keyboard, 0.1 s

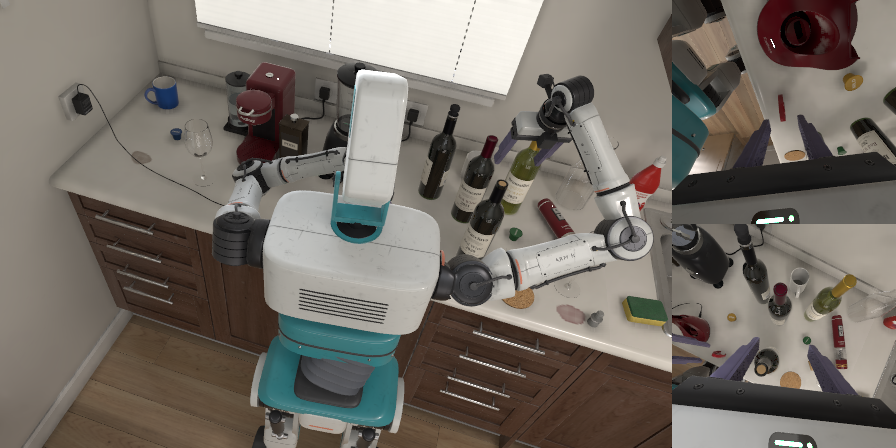R 515 775 953, -1 94 34, 100 0 2, 90. L 234 1000 886, 45 88 -14, 29 0 96, 51. Base. Camera 1114, 6 74 67, 100 -8 0

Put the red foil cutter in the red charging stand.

L> d4 f9 s2 x16
